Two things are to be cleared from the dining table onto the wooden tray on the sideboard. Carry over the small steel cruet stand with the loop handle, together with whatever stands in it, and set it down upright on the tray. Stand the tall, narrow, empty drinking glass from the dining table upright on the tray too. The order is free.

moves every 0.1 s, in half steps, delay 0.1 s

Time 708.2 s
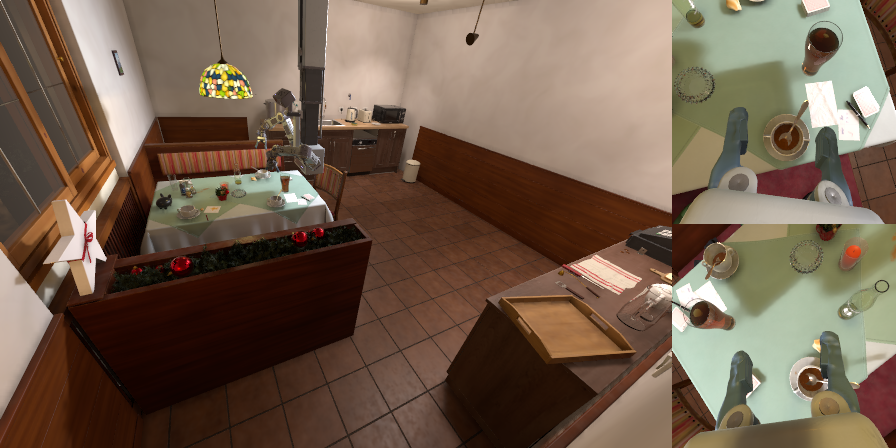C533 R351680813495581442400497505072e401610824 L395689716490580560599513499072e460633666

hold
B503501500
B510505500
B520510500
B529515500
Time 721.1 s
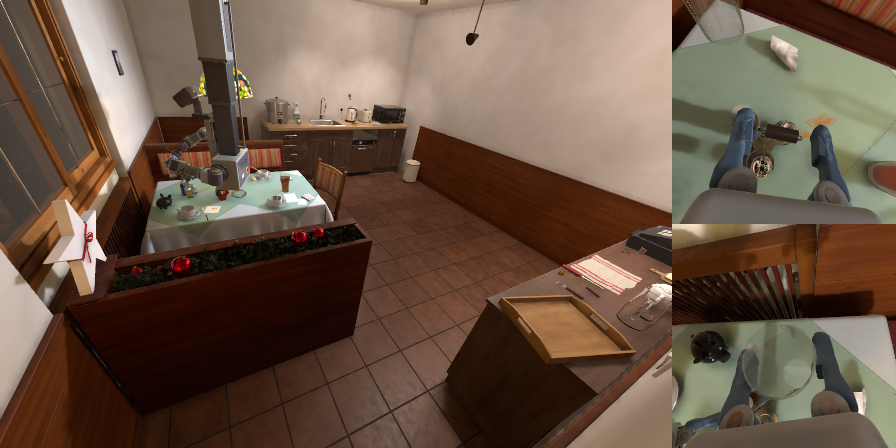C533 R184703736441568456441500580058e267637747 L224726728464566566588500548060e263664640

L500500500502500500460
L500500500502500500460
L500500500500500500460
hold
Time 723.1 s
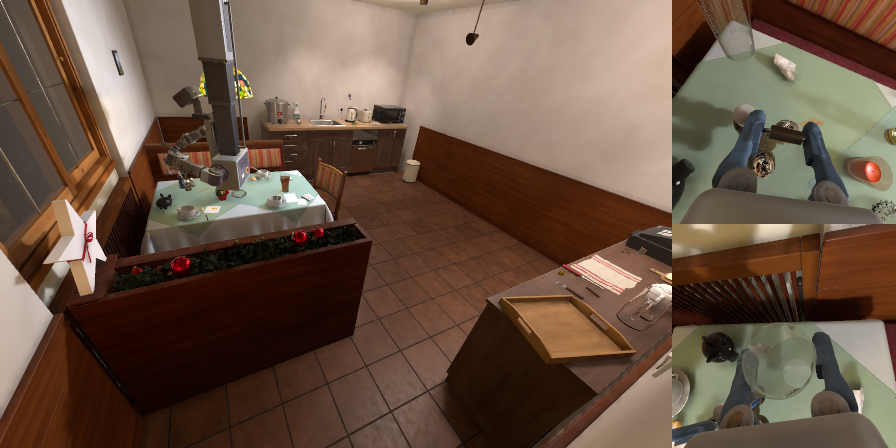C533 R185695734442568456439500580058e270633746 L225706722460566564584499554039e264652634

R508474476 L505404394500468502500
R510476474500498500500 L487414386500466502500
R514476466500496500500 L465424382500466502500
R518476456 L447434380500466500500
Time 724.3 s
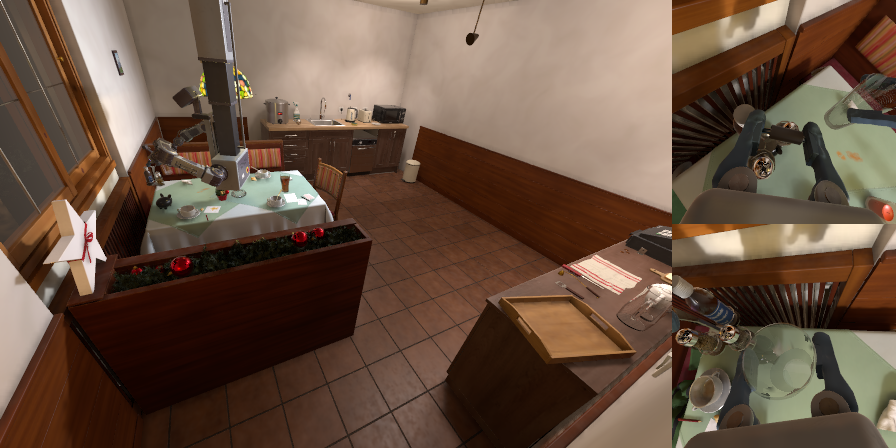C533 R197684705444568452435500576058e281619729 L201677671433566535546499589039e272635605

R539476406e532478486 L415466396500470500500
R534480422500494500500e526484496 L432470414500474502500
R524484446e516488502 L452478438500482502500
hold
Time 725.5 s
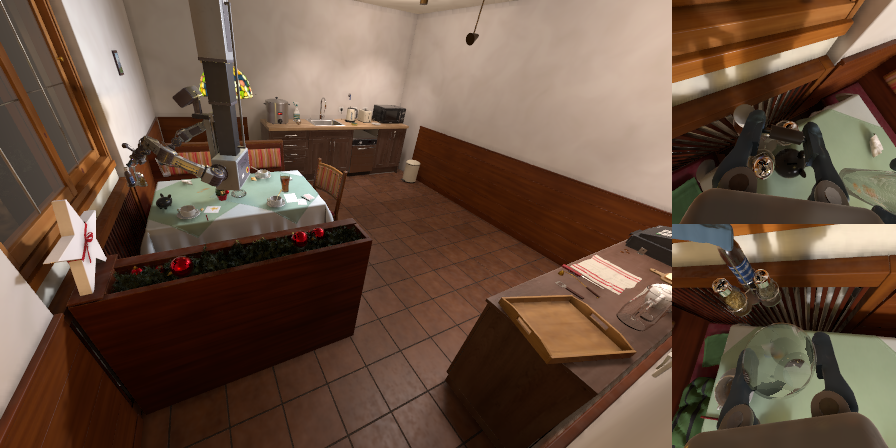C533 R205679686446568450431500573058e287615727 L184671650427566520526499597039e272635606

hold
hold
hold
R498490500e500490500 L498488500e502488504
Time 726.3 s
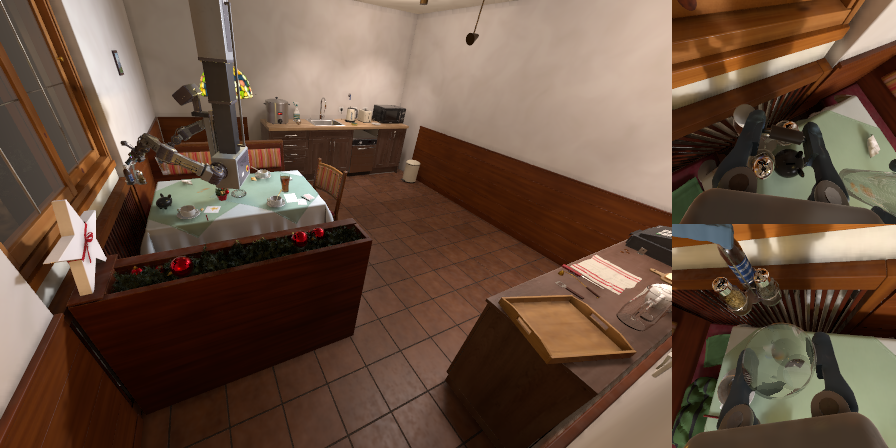C533 R205675686446568450432500573058e287612727 L184666650427566520526499597039e272632607

R500438500e502442500 L500436500e502442502
R498442500e500444500 L500440498e500442502
R498446500e500446500 L500444498e500444500
R498456500e496448498 L500454498e498450498
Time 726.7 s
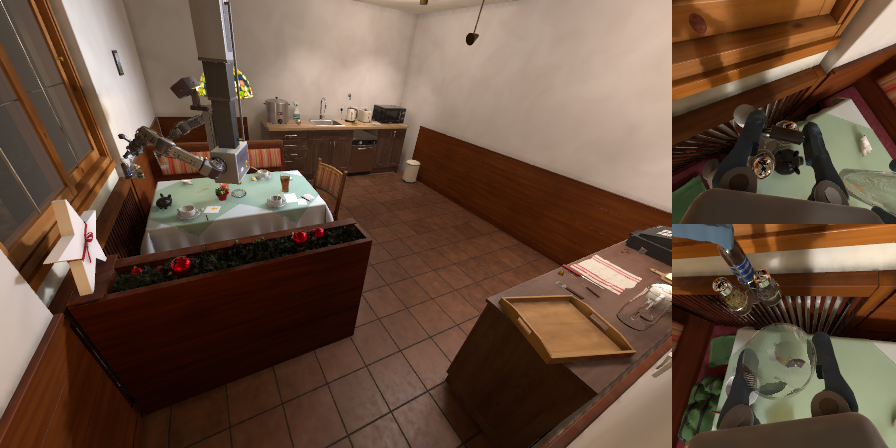C533 R205664686446568450432500573058e288602727 L184656650427566520526499597039e272623607

R500472500e496464498 Le498466498
L500486500
hold
hold
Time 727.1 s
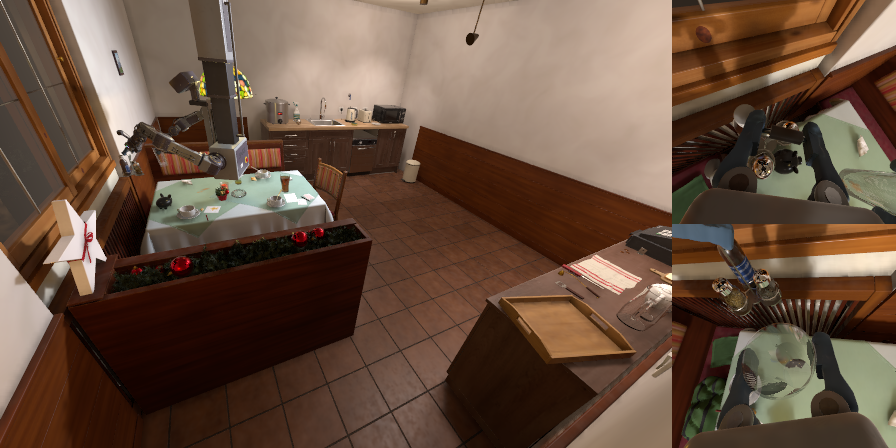C533 R205660686446568450431500573058e287596727 L184651650427566520526499597039e272616606

hold
hold
B499502502
B496506505
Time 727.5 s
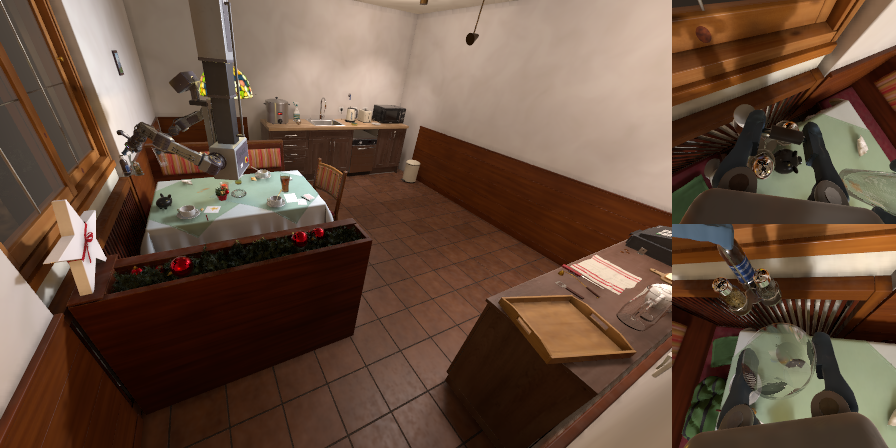C533 R205660686446568450431500573058e287596727 L184651650427566520526499597039e272616606

B493511509
B491516513
B489520517
B486524520
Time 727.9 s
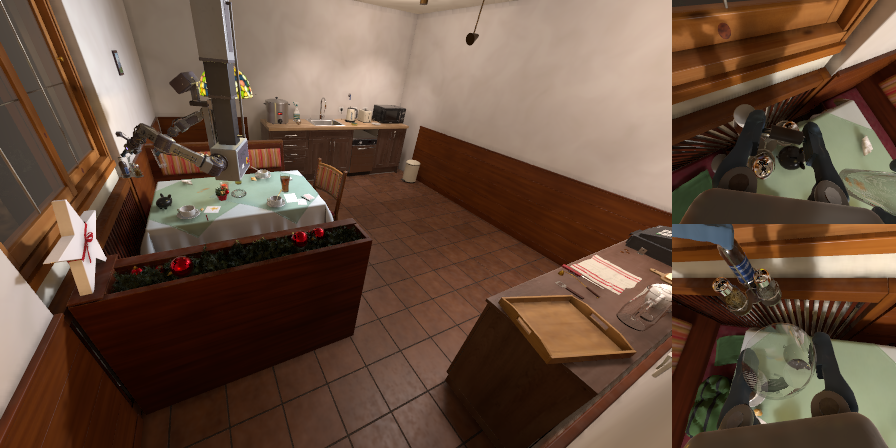C533 R208660676448568448429500571058e289596721 L188651640427566518523499597039e277616600

B483528524
B480532527
B478536530
B476539533
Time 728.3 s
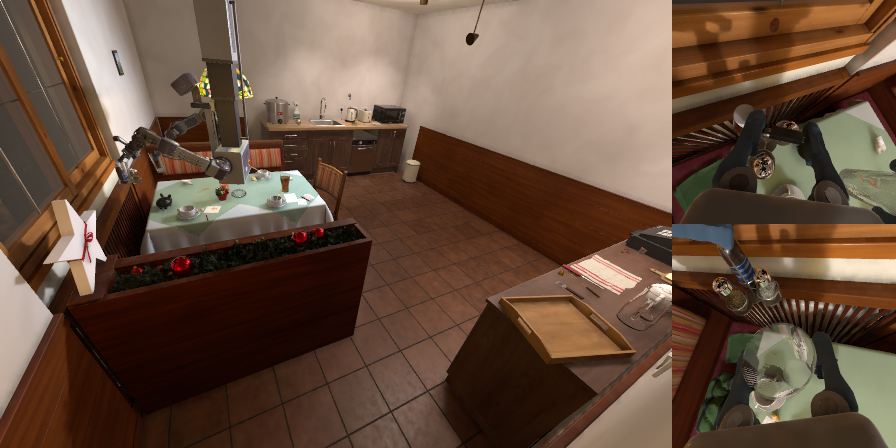C533 R215660658452568445425500566058e293596706 L198651620426566513516499599039e290616585

B474542536
B472546539
B470549542
L500498498498498500500 B468551544
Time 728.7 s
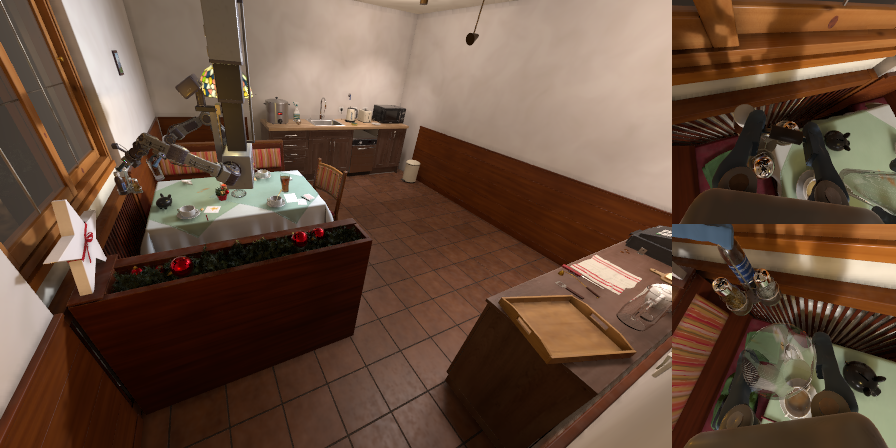C533 R233660623459568439417500556058e303596684 L220651583425566504504499600039e312616563

B466553546
B464555547
L502498500500500500500 B463557549
B462559551
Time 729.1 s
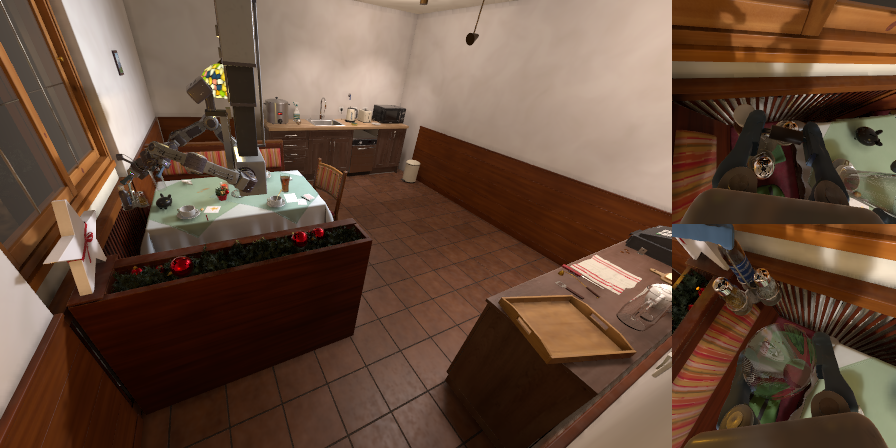C533 R258660586468568434410500544058e318596657 L251651545425566492489500599039e344616539

B462561552
B461561552
B460562553
L500498500 B460562554
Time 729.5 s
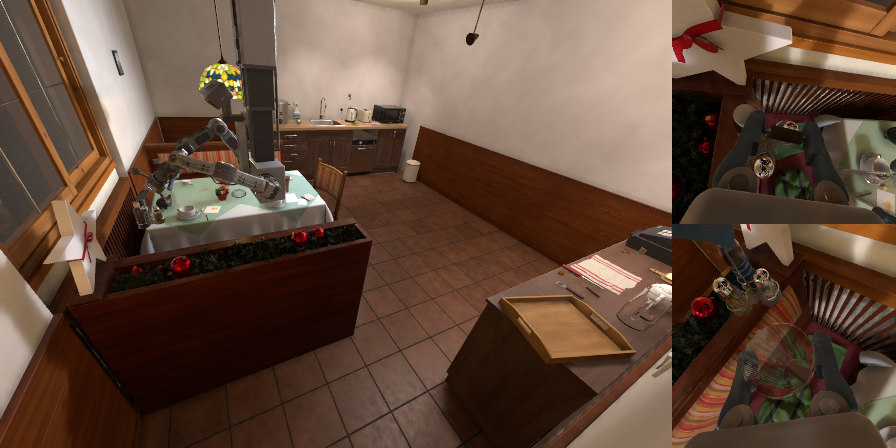C533 R288660554477568430405500531058e340596629 L287651512427566482475499597039e385616517

B460562554
B460562553
B461562553
B462561552
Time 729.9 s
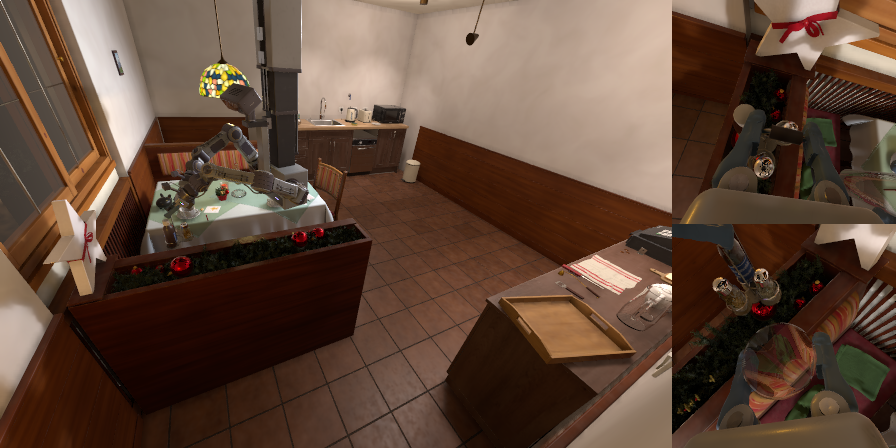C533 R328660522489568427401500515058e367596605 L334651481431566470460499592039e430616501

B462559551
B463557550
B464556548
B466555546
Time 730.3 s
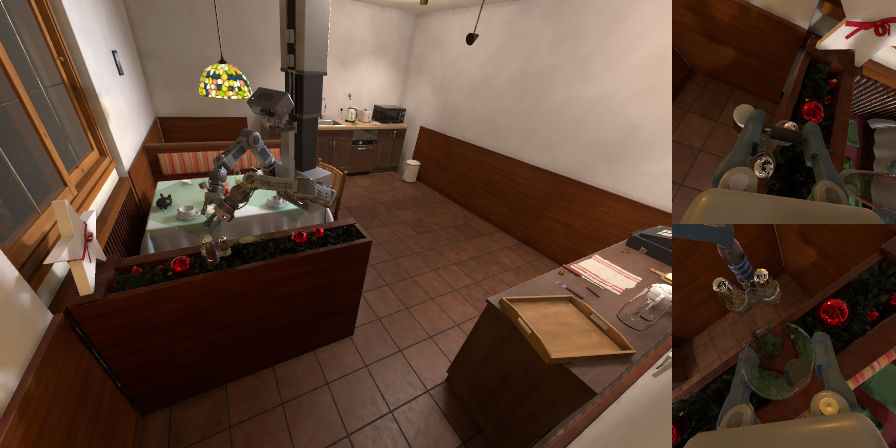C533 R376660495502568427400500497058e396596586 L389651456437566458444499583039e474616493

B467552545
B469549543
B471546540
B473544537
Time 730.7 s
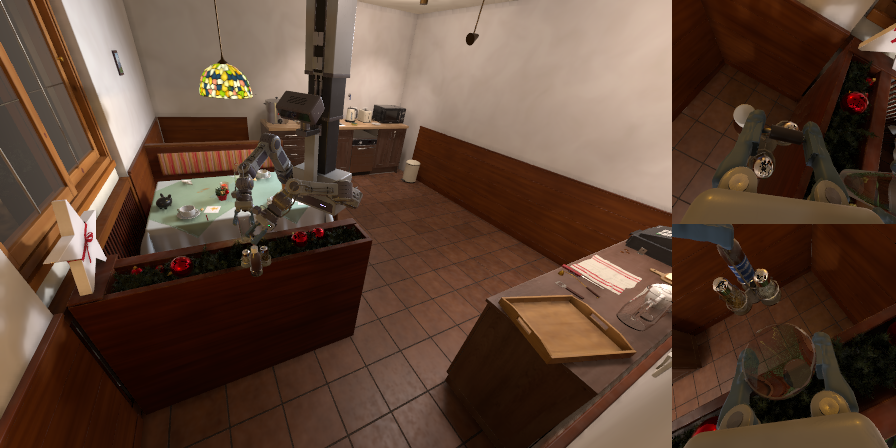C533 R416660481512568428401500484058e424596573 L434651443443566450434499575039e514616492

L498496500 B475541534
B477537531
B480533528
B483529525
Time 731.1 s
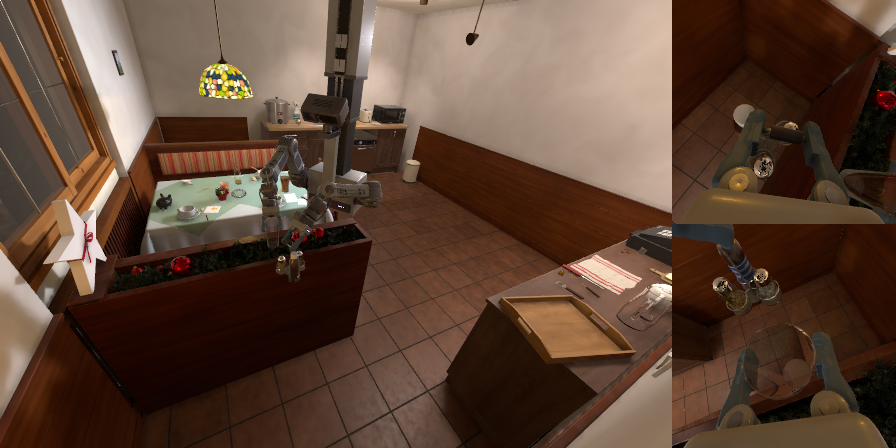C533 R447660473519568429403500474058e447596566 L469651438449566445427499568039e545616495

B485525522
B487521518
B490517514
B493513510
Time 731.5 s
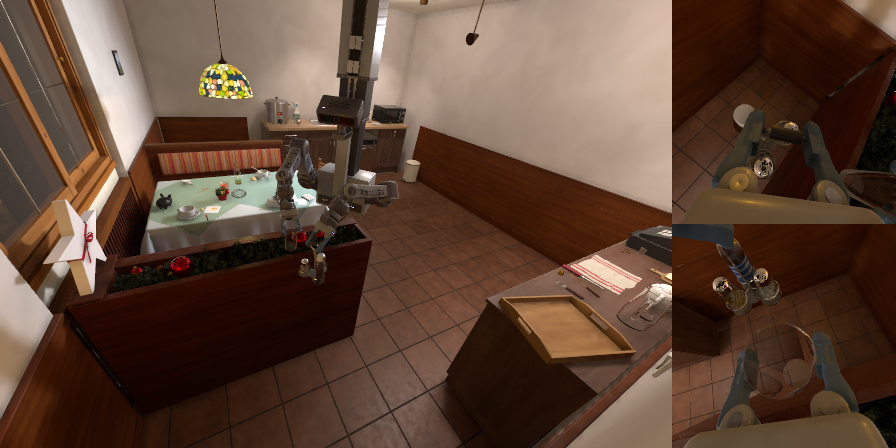C533 R466660471524568430405500468058e462596562 L490651437452566442422499563039e564616499

B495508507
hold
B501502503
B506506509
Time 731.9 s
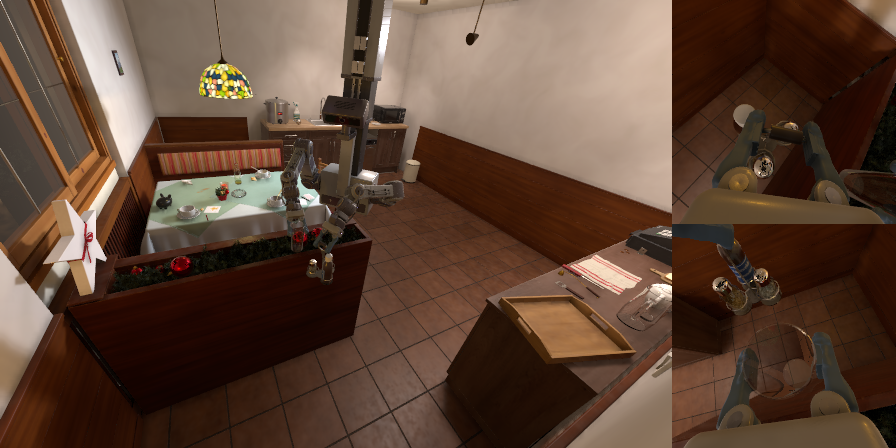C533 R472660470525568431406500466058e467596562 L496651437453566441421499562039e571616500

B511511517
B516516525
B520521533
B524526540
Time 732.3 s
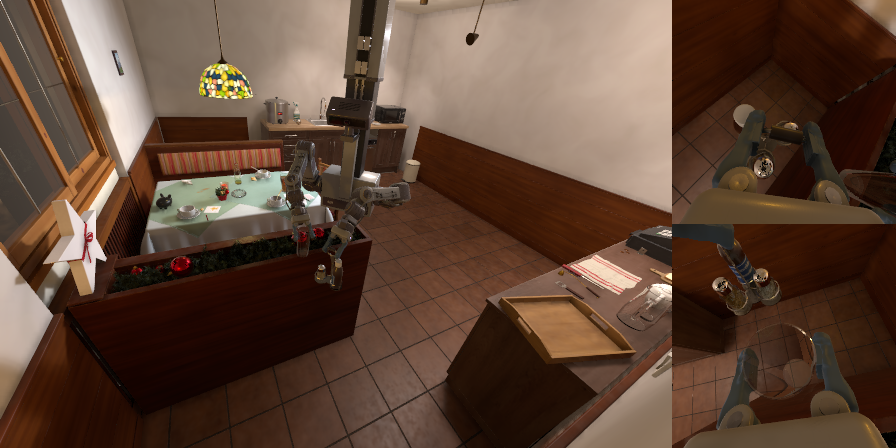C533 R481660460529568432408500461058e470596553 L507651428457566438418499557039e577616496

B528531546
B531535552
B534538558
B537541563
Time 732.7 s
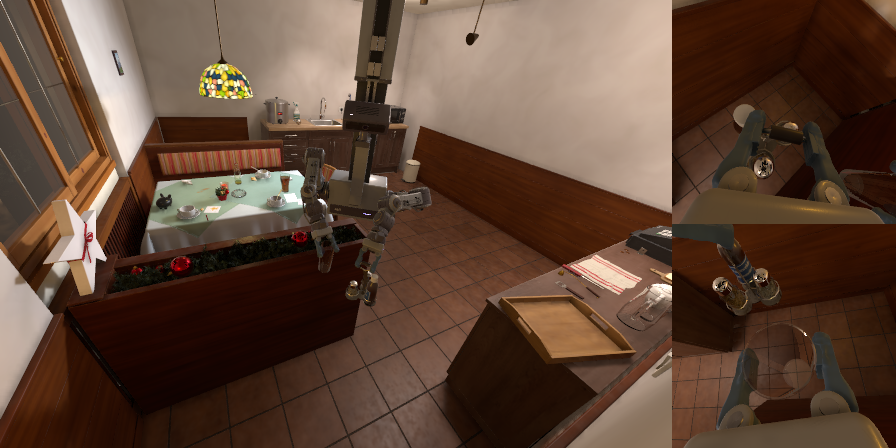C533 R504660440537568437414500449058e483596530 L534651412465566433411499546039e597616488

B540545568
B543548572
B544550575
B545552578
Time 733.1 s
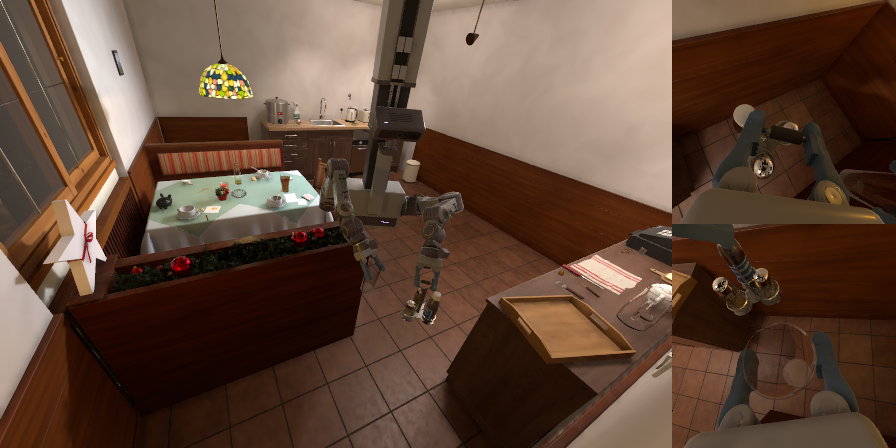C533 R547660415549568445426500433058e508596498 L582651394479565427404499527039e628616481

B546553580
B547554581
B547555581
B547554580
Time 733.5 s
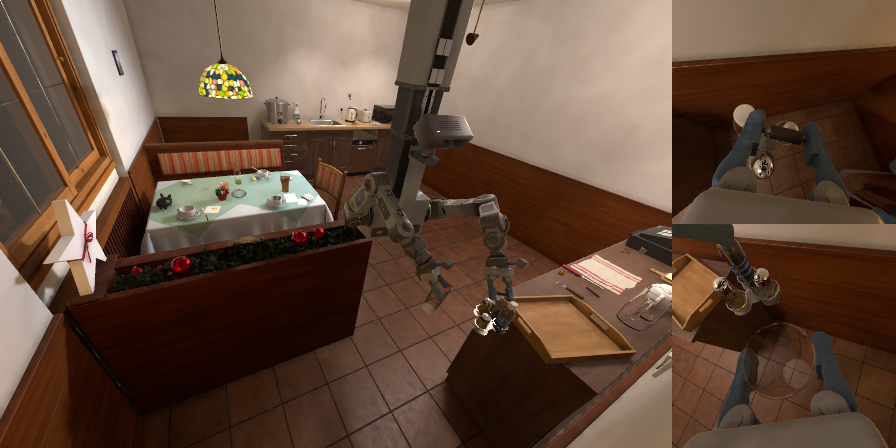C533 R610660396562568461447500415058e545596469 L650651385500565424400499500039e665616481

B546553579
B545552578
B544550575
B542548572
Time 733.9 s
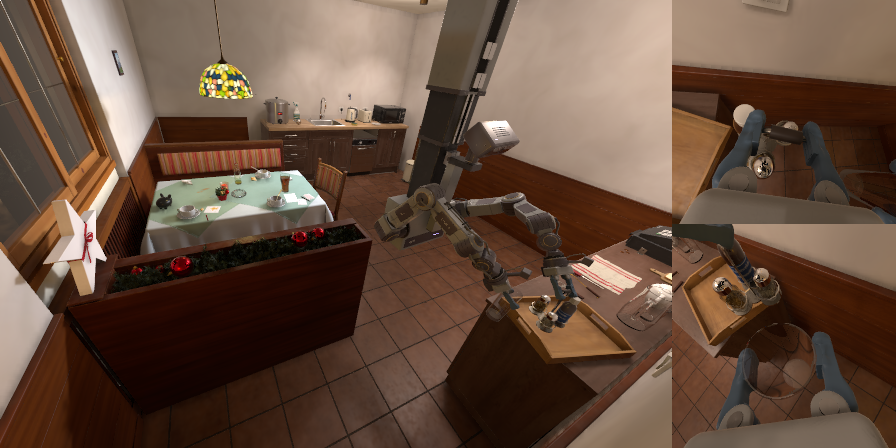C533 R662660394569568475466500406058e588596449 L703651391515565426402499479039e702616490

B539545568
B537542563
B534538558
B531534552
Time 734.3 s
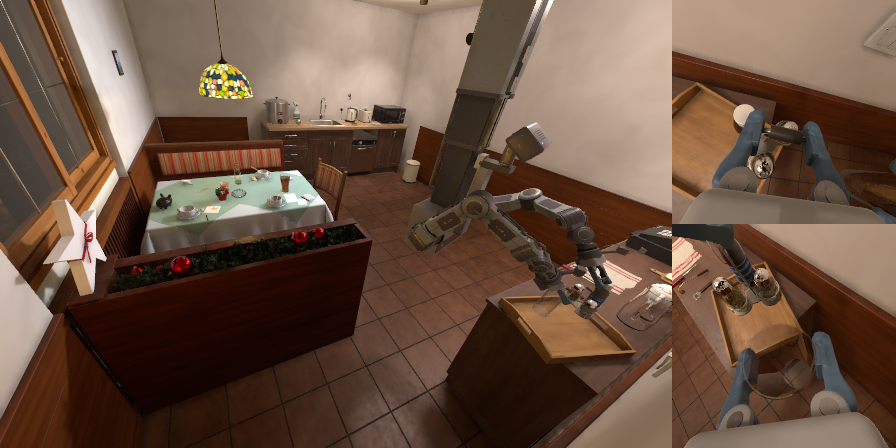C533 R717660404573568491488500401058e628596441 L758651411532566432410499457039e731616504

B528529545
B524525539
B519520532
B515516525
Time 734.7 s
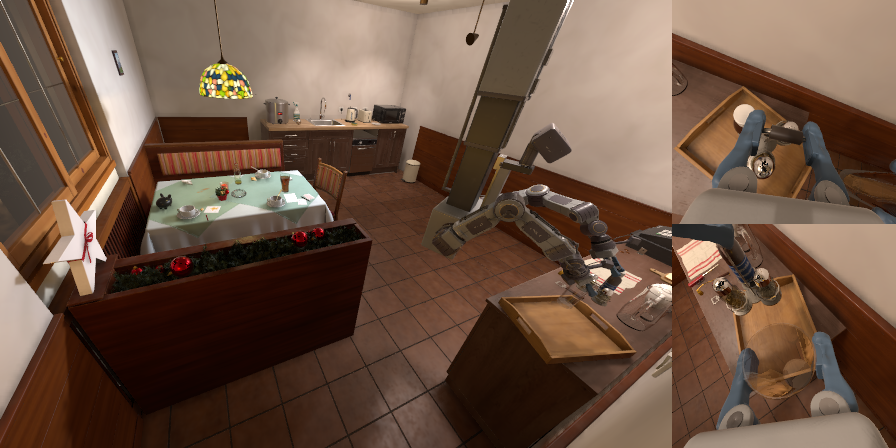C533 R747660415574568501502500400058e656596440 L787651427541565436416499445039e749616518

B511511517
B506506509
hold
hold
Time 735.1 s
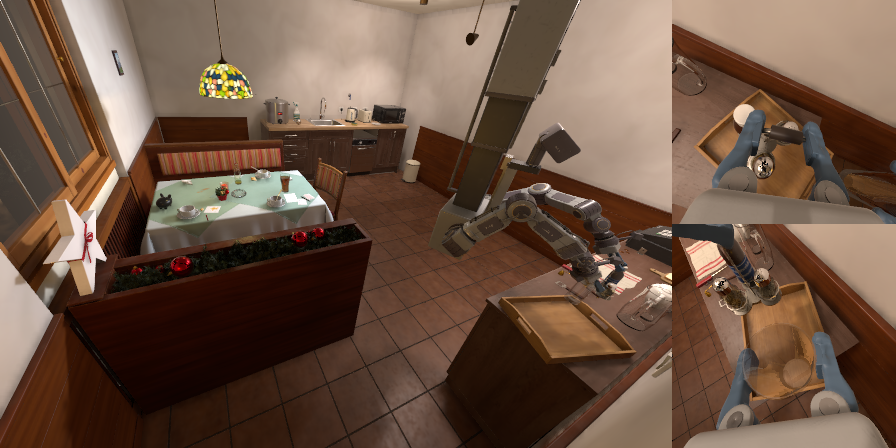C533 R757660420573568505506500400058e667596441 L796651434544566438419499442039e756616524

hold
hold
hold
hold
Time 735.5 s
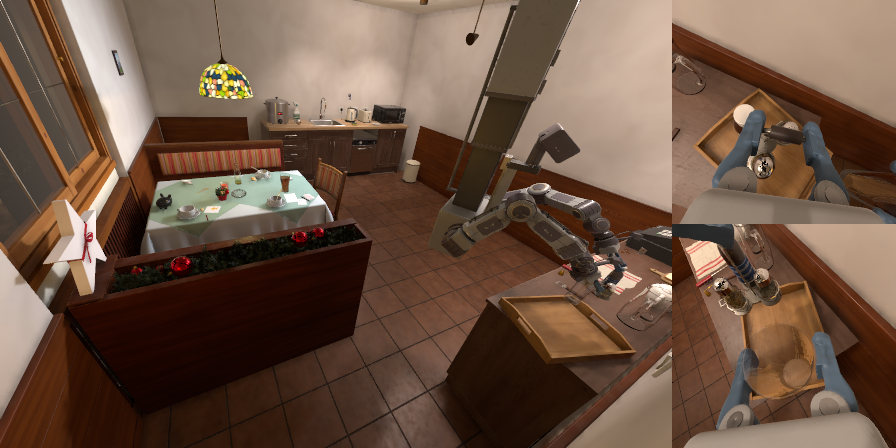C533 R756660420573568504506500400058e667596441 L795651434544566438419499442039e755616523

R504524504e504508484 L502522504
R508552508e514518478 L506550510
R512586514500498500500e534530474 L510584518500498500500
R514608516e548542478 L512606522
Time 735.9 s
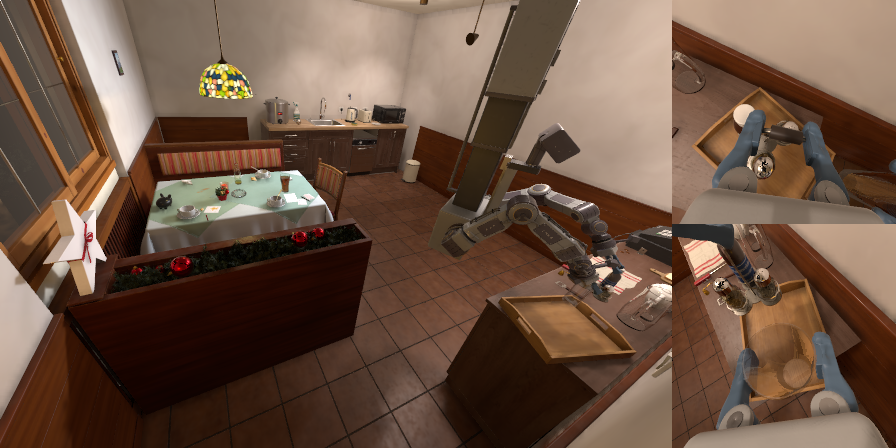C533 R757663420573568505506500400058e668597439 L796654434544565438419499442039e757617524

R516622520500498500500e560552480 L514620524500498500500
R514630520500498500500e564562482 L514626526
R514632520 L512628526502498500500
R514632518500498500500 L512628524
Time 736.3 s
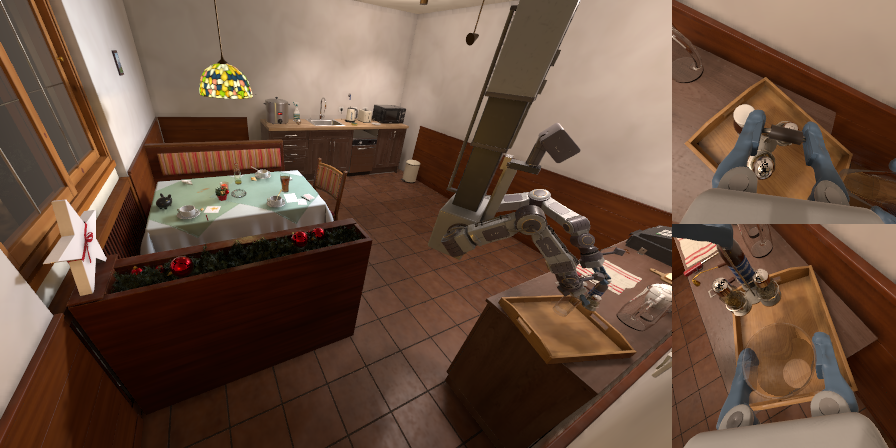C533 R760682423573568505507500400058e677604436 L798673438545565439420499441039e762625528

R512630516e550586466 L510630520502498500500
R508628512500498500500e544592464 L508626516500498500500
R506616508 L504612510
R502600504 L502594506
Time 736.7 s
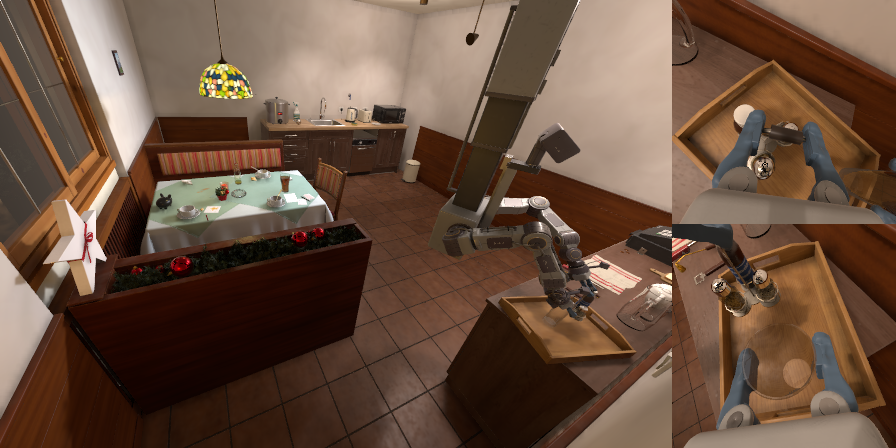C533 R762706426573568507509500400058e686618431 L800697441545566440420500440039e766636529

R500578502 L502572504
R500558500 L502556502
R500542500 L500540500
R500530498 L500528500
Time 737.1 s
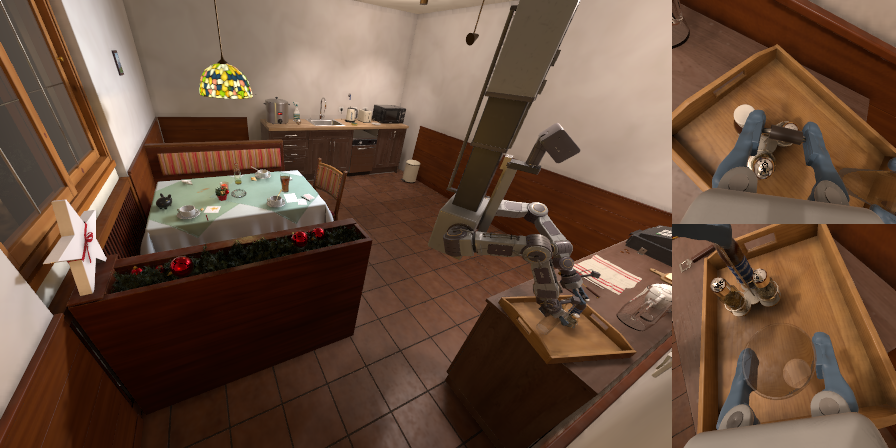C533 R762719427573568507509500400058e690629428 L800709442545566440420500440039e767644527

R500522498 L500520500
R500514500 L500512500
R500510500 L500506500
hold
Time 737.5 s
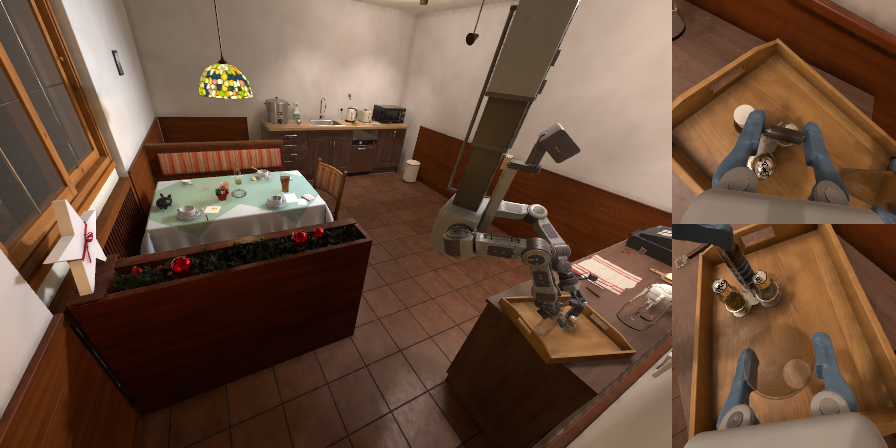C533 R762722426573567507509500400058e690633427 L800713442545566440420500440039e767646527

hold
hold
R500510500500500502514 L500502500500500500521
hold
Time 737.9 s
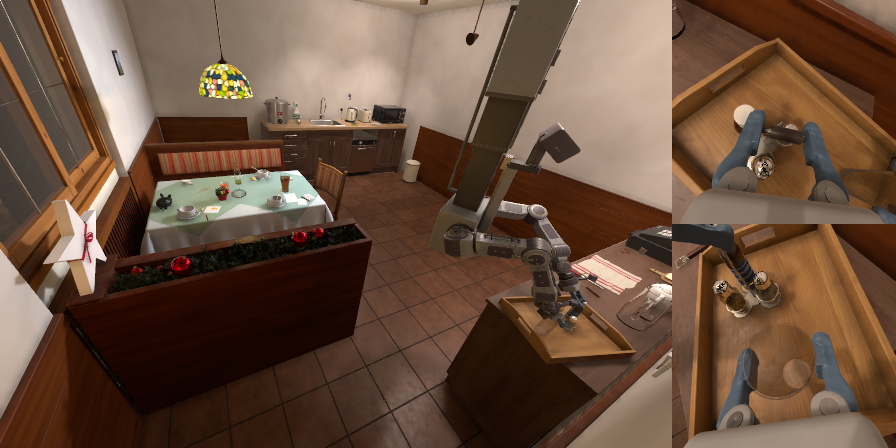C533 R762722426574567507509500400058e690633427 L800713442545566440420500440039e767646527

hold
hold
hold
hold
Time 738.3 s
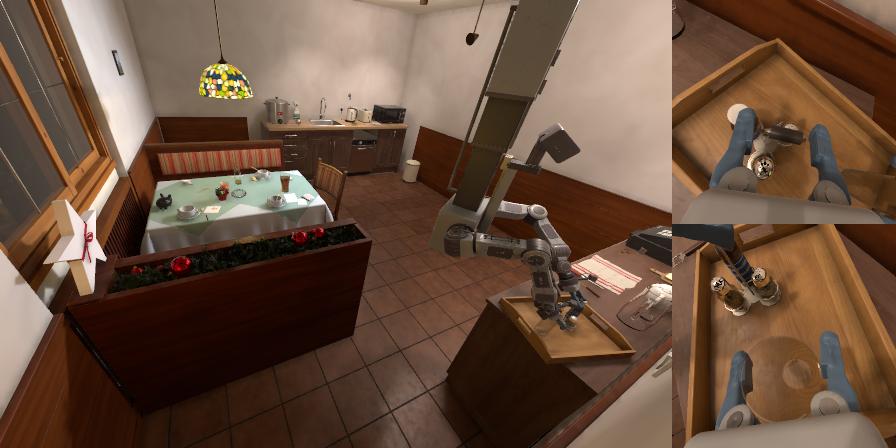C533 R762723426573568507509500400072e691634427 L800713442545565440420500440060e767647527

R498494500 L498494504
R492486500 L496486508
R482468498 L490466516
R470446496 L482446524
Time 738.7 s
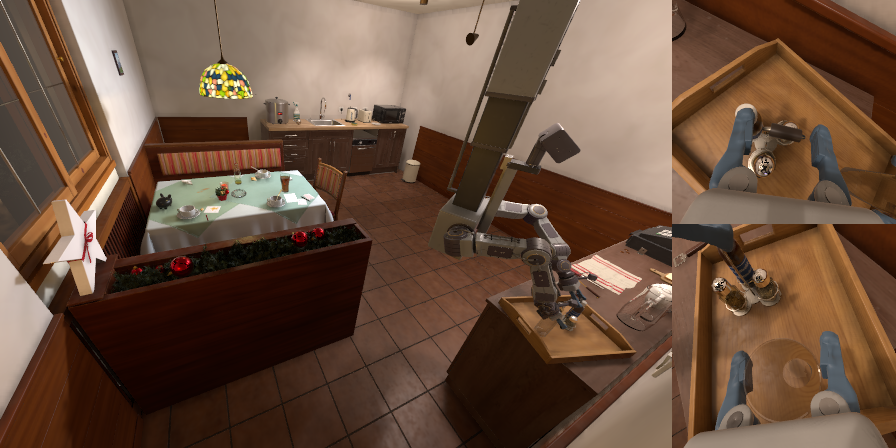C533 R761722426573568507509500400072e690633427 L800712442545566440420500440060e767646527

R458422496e466418506 L474422534
R448400496 L466402542
R444394496 L466396544
R450406496500500500500 L468406540
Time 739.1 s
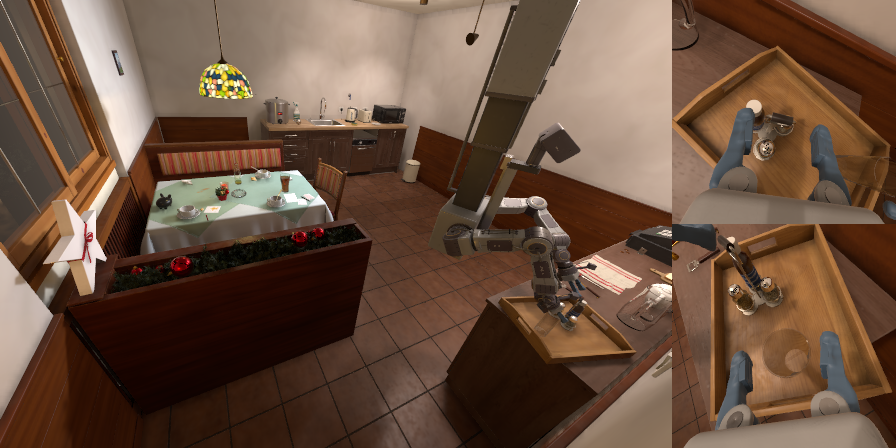C533 R754709426573568506509500400072e685621427 L795699448545565439420499440060e768638534

R464432498 L478432530
R480462498 L488460516
hold
hold
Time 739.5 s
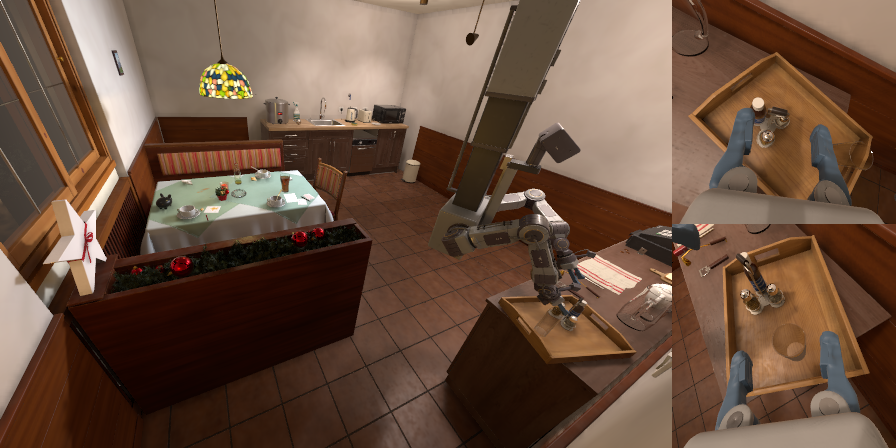C533 R749699425573568506509500400072e678610429 L792689453545565439420500440060e767631541

hold
hold
hold
hold
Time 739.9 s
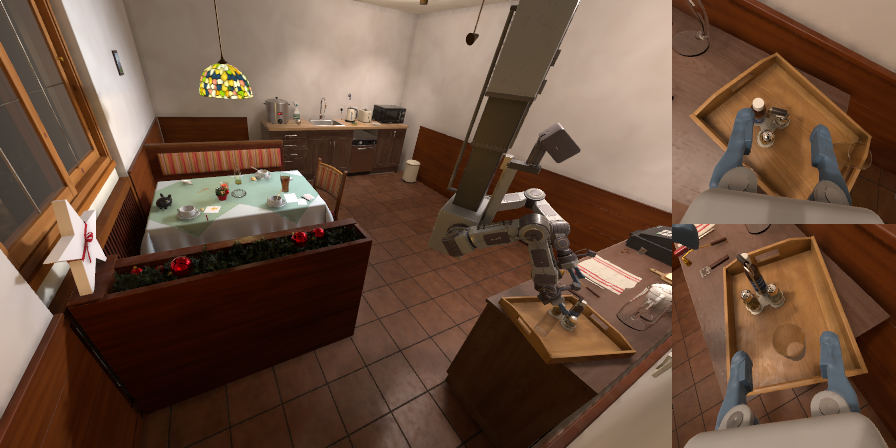C533 R749698425573568506509500400072e677609429 L792688453545566440420500440060e767631541

hold
hold
hold
hold
